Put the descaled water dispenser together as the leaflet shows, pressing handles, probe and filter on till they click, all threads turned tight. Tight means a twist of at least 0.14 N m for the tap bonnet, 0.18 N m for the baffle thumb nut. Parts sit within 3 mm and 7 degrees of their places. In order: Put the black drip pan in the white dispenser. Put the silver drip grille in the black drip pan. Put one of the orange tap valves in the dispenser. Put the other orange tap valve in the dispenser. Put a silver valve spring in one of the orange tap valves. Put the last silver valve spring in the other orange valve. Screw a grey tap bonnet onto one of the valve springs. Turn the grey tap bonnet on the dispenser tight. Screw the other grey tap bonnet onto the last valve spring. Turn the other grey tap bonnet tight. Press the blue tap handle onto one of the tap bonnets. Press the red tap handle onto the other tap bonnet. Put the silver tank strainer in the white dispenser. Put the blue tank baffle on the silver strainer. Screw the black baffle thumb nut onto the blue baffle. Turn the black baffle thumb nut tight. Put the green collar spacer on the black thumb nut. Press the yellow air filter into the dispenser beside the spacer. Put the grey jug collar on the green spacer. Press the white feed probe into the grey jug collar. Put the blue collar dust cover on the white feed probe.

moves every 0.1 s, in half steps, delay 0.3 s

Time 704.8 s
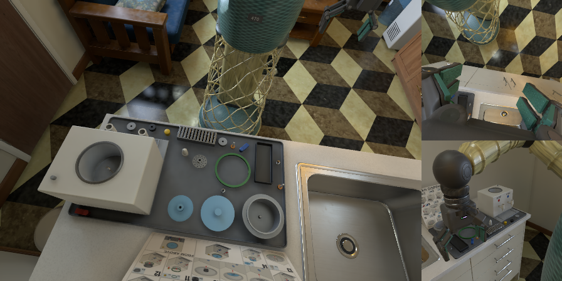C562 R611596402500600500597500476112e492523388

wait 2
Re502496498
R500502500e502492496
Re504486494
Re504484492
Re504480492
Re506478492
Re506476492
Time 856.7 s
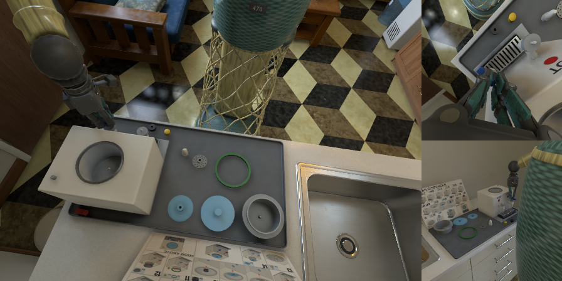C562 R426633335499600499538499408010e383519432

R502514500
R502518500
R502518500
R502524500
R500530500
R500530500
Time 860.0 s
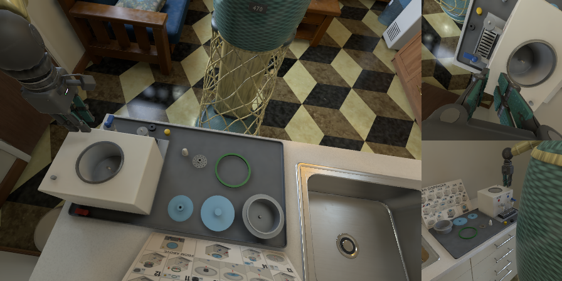C562 R422611314495600500491500400022e393507421

R477504399500548506500
R477510397500550506500
R475518397500552506540
R475524401502554506540e565542402
R475536409502556506538
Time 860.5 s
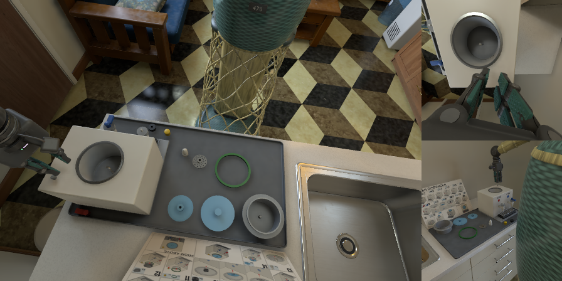C562 R416611286492600505448500415021e407510395

R478550419502558508500
R480564439504558506500
R485576464504554504500
R488588490502552504500
R490598510502552504500
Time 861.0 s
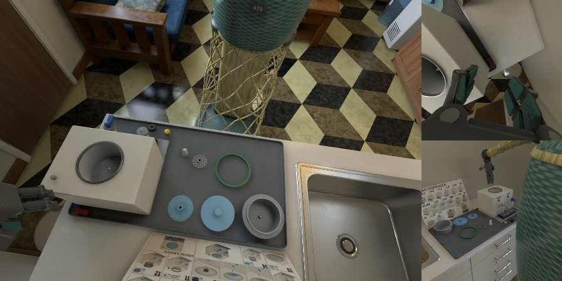C562 R410622263493599513412500453065e424528370

R493600520504552502500
R495596524504546502500
R497580522504538502500e498538496
R499556518502526500500e498524500
R500530512500514500500
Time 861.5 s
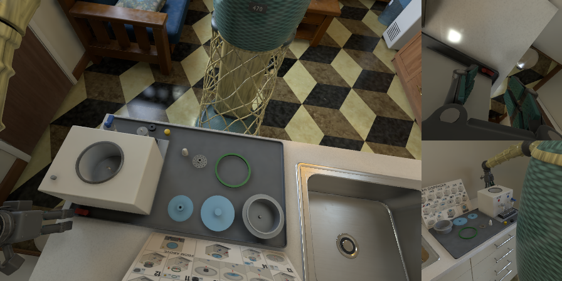C562 R408648264500598519400500500066e426546364

R500512506500506500500
hold
hold
hold
R512510502498500500462
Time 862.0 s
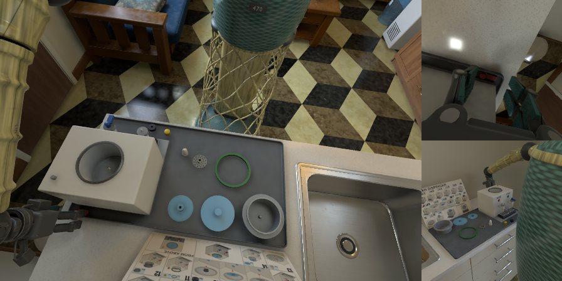C562 R407656267502598520401500513066e425550363

R520522503
R526532503
R526534503498500500500
R516530504
R506522506
R502518506
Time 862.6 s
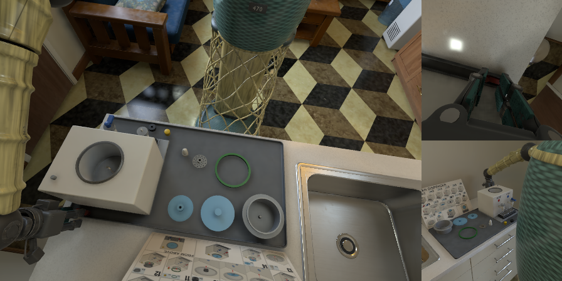C562 R411662267502598519401500513027e426551363

R502516504
hold
hold
R500498500
hold
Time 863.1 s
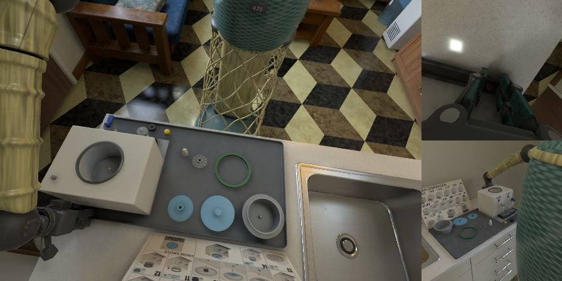C562 R413668268502598518401500513028e425553363

R500500500500500500473
hold
hold
hold
hold
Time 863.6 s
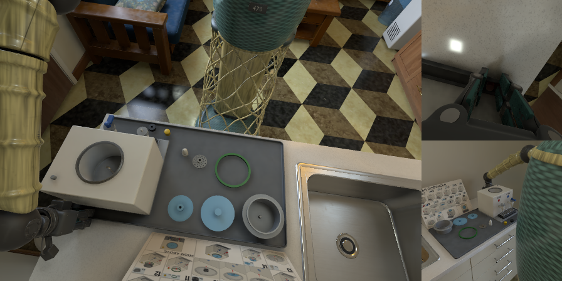C562 R412668268502598518401500513015e425553363

hold
R502486502
R502472502
R502460498
R504450492500502500500
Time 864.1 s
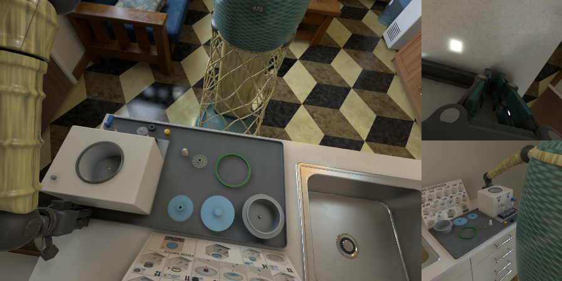C562 R413667268502598518401500513014e425553363

R514434486500512500500
R525420481502522500500e516456498
R531406477502528500500e524448495
R535402479500530500500
R539402481500532500500e506454508
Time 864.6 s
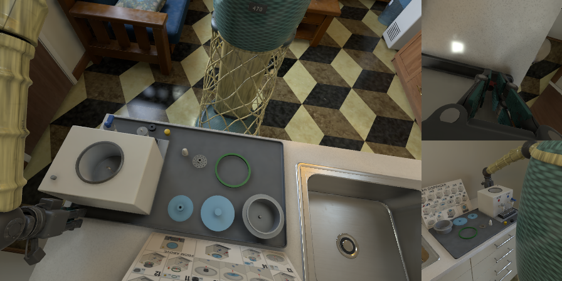C562 R415651265504598518402500522014e426543364

R540404485500534500500e498460512
R540408493500534500500
R542416503500534498500
R547430521502536498500
R549444537502536500500e471446545
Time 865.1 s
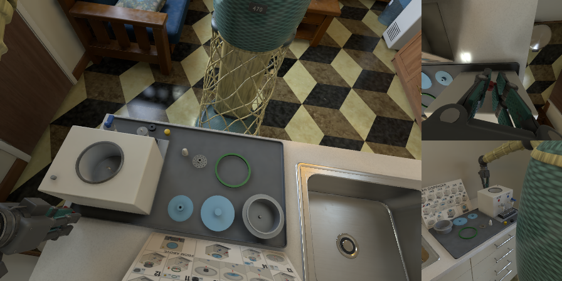C562 R425625261509598515414500551014e428529366

R550462555500536500500e460446555
R550476569500536498500
R552488580502536498500
R557496586502534498500
R557506590500534500500
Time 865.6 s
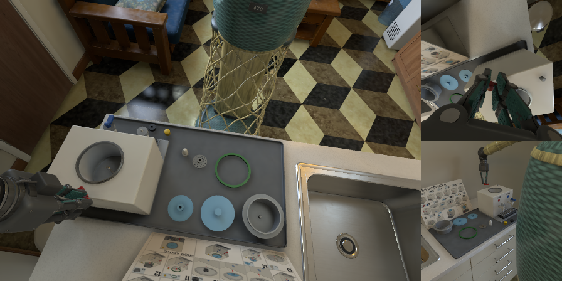C562 R438612273514598511436501577014e421513379

R551512593500534500500
R547516589502532498500e493450548
R540518581502528498500
R532516559502520500500
R521512539502514500500
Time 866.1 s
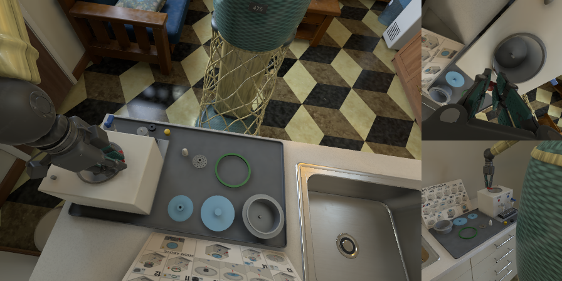C562 R451613294517598506461501592014e417500392

R511506520
hold
hold
hold
R502506500
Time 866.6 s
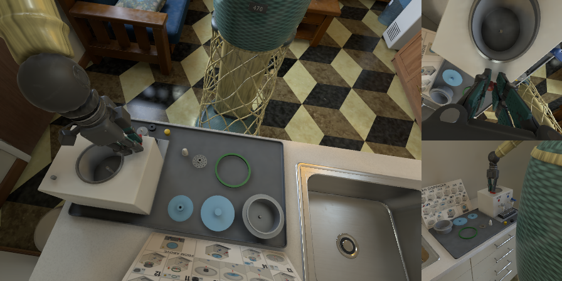C562 R457617306518598504474501597014e417492399

R502514500
R500518500
R500514500500500500514
R500506500
hold
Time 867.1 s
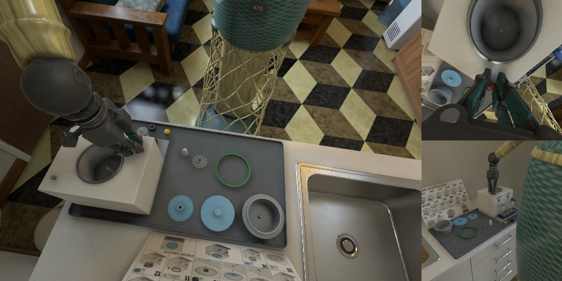C562 R457619306518598504474501597014e417493398

hold
hold
hold
R502486500498504502516
R504474502498512506500
R510472502500520510500
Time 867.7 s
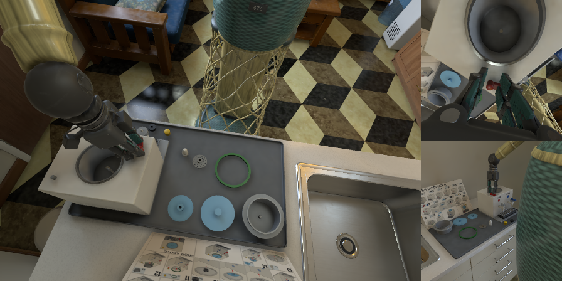C562 R456620306518598504474501597028e417494398

R514480502500528514500
R514486502498530516500
R512488504498532516500
R510488504500530516500
R510488502500526514500e560466488
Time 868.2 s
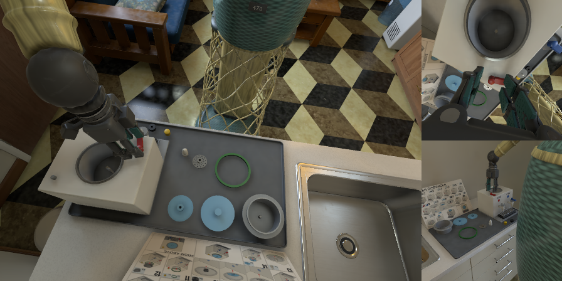C562 R458615306510599501491500600044e427483398

R508492500500516508500e532482495
R502496500500506504500e510494500
hold
hold
R500518500500500500481
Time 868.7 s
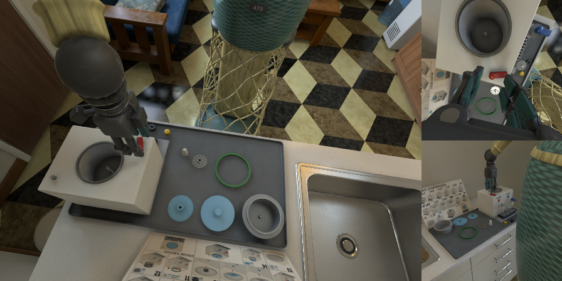C562 R461612307500600499513501599044e439476396

R502534502
R500536502
R500528500
R500516502
hold
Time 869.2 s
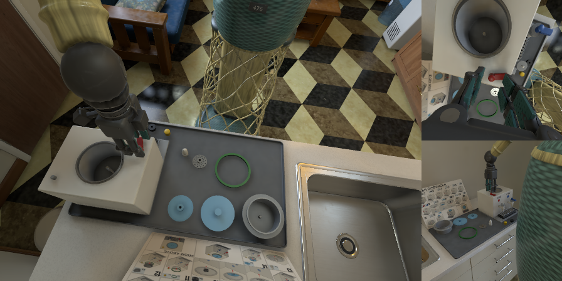C562 R460617307499600499513501599025e439478393

R502498500
R502498500500502500475
hold
R500500500500500500500
hold
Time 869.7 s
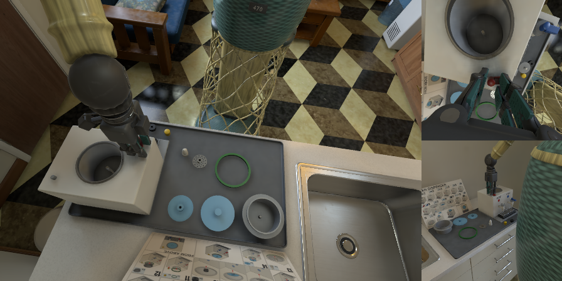C562 R460620307499600499514501599025e439479392

hold
hold
R502484500
R500472504
R499474518
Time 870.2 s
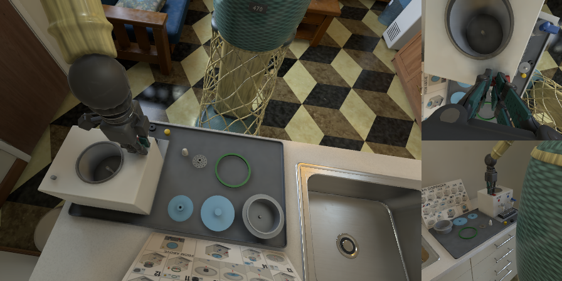C562 R460620307499600499514501599011e439479392

R497488534
R494500552500508500500
R492506566500516500500
R490518572502522500500
R488530566502528500500
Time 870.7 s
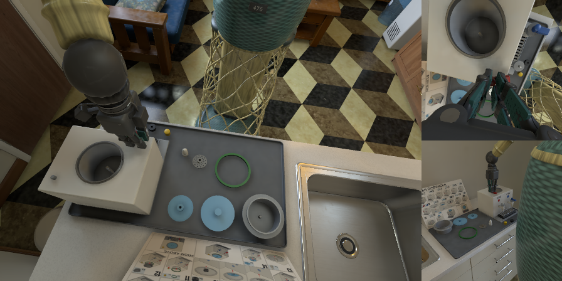C562 R459616312499600499515501599011e438474398

R486544550500530500500
R483552535500528500500
R487548522500522500500e517510473
R490534512500514500500e515508478
R496516506e510506486
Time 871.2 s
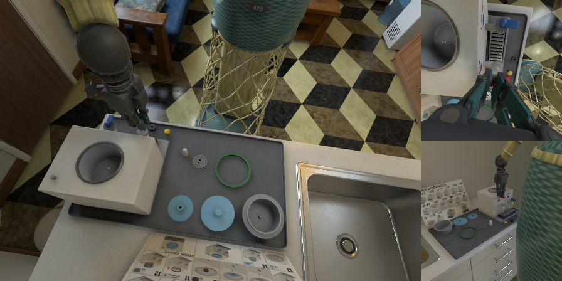C562 R456622328499600499535502594011e440470402

Re502502496
hold
hold
R500508498
R500516498500502500500
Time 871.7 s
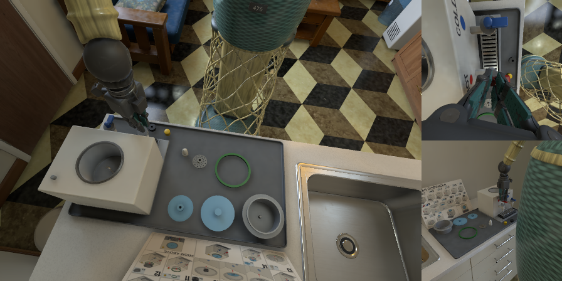C562 R454630331500600499546501589011e443472397

R500516498
R502512500
hold
hold
hold
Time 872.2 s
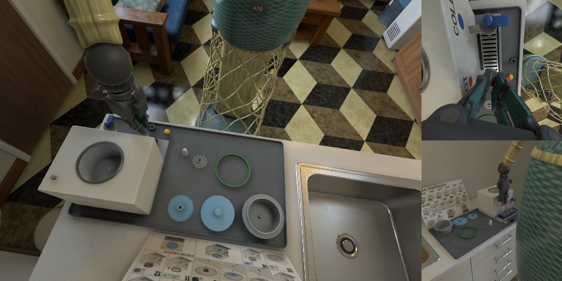C562 R454633331500600499546501589011e443474395

R500508500
R500516500
R500518500
R502518500
R502524500
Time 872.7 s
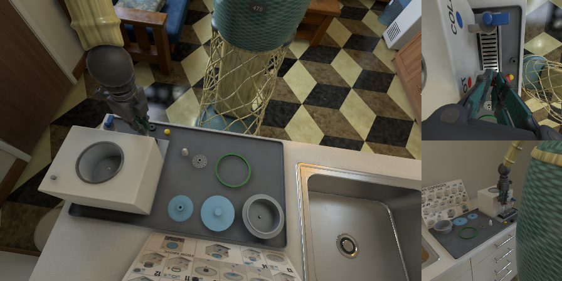C562 R454635331500600499546501589011e443475394

R502530500
hold
hold
R502522502
R502512502
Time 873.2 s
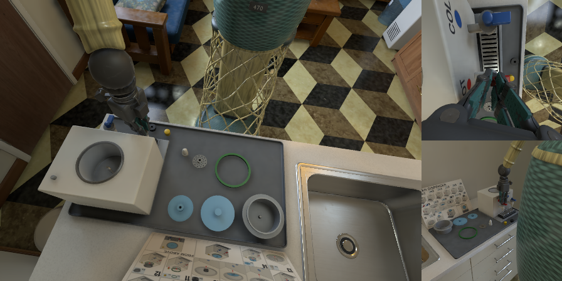C562 R454635331499600498547502588011e444475393

R502504502
R502498500
R502496500
hold
hold
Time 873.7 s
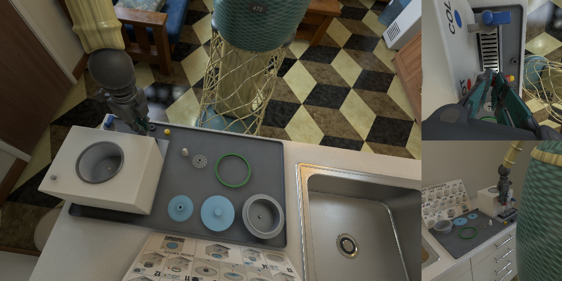C562 R454635331499600499547502589011e444475393

R502496500502500500511
hold
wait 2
R502492500500498500500
R504480500
R514474502500496500500
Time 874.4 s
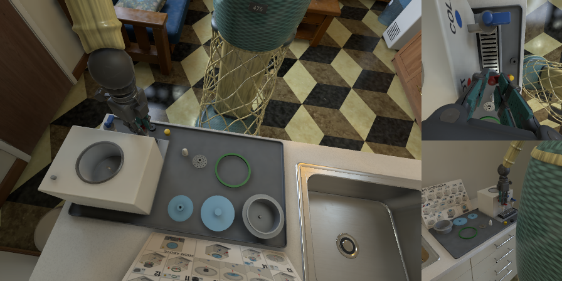C562 R454635331499600499547501589022e443475393

R530482501500490500500
R550496498500482500507
R570510494500474500500
R582524490500470500500
R584538487500468500500
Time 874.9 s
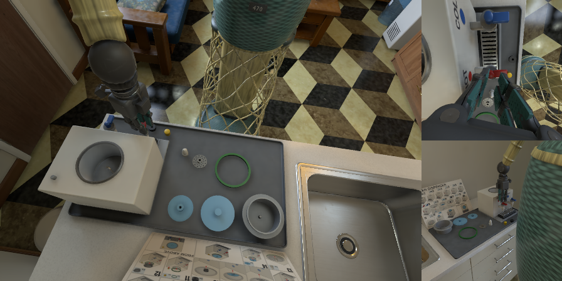C562 R458630331499600499541501591022e446472395

R580550484500466500500
R575558478500466500500
R571562474500468498500
R569564472500470498500
R565564474498470500500
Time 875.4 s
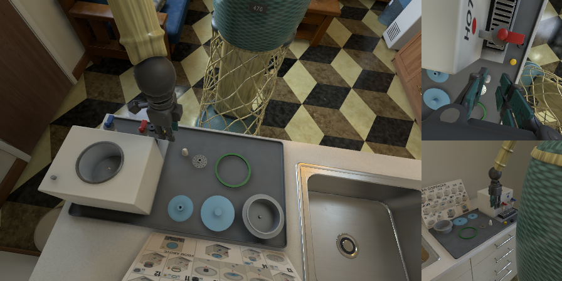C562 R480640328499600499513501599029e458479380

R559560474498472500500
R549548477500476500500
R534534483500484500500
R518520491498490498500
R508508498
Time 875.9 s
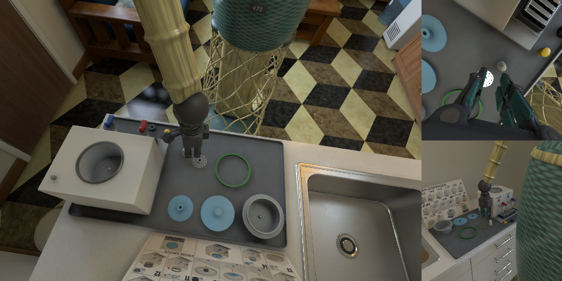C562 R498657321499600499485500599029e468493365

hold
hold
hold
hold
hold
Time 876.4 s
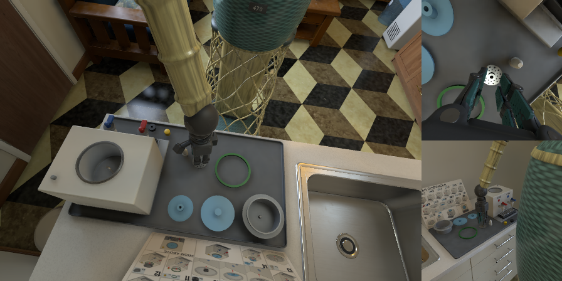C562 R501661319500600499478501598029e470496363

R498498500
hold
hold
hold
R500514500
R502526500
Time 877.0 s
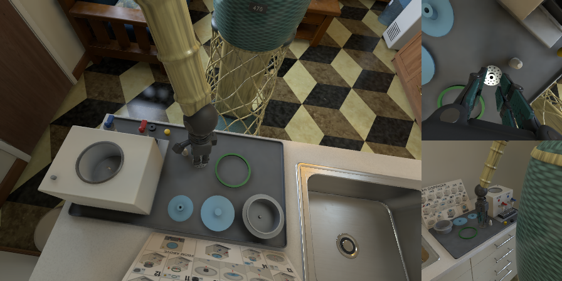C562 R501661319500600499478501598029e469496363

R502530500
R502528500
R502524502
R500518502
R500510500
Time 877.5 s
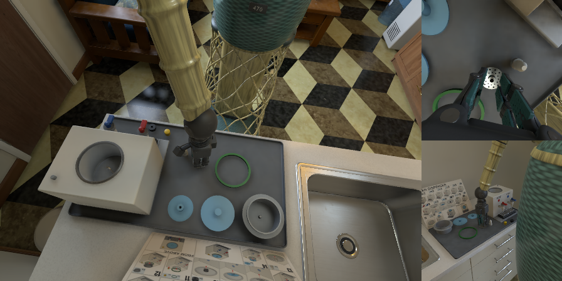C562 R501667319500600499478501598029e471500360

hold
hold
R500500500500500500471
hold
hold
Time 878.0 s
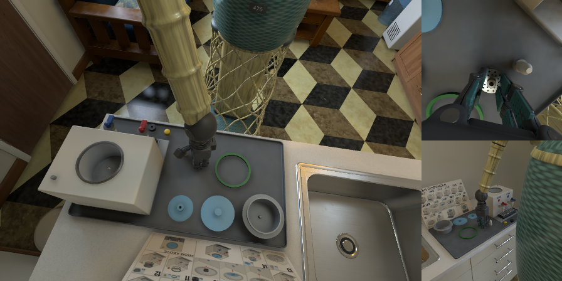C562 R501670319500600499478501598029e473502358

hold
hold
hold
R498476500e496482512
R494450496
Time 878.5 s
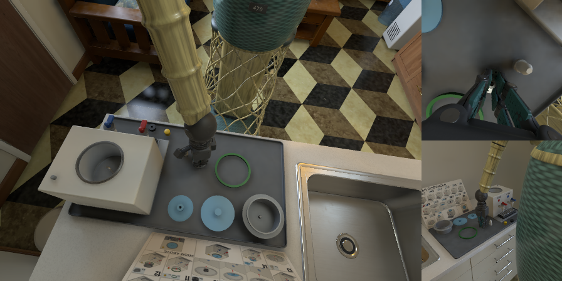C562 R501670319500600499478501598012e472502358

R482424489
R467410483
R459404477
R459402475
R457402475
